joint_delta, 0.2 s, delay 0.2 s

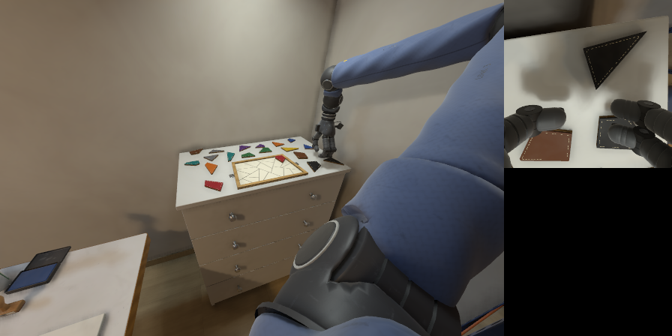R joints 26 129 -47 101 -68 31 -52, 324 -898 38, 0 2 -100, -72 69 1, 47, tips 0 -36 159, 15 34 160, -15 34 160. Torso joints 545. Base. Head -51 32. Camera 107 -79 434, 54 -66 -53, -78 -63 0

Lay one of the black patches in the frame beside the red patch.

R568491430471481479772501t500500500i500500500m500500500 B500500500
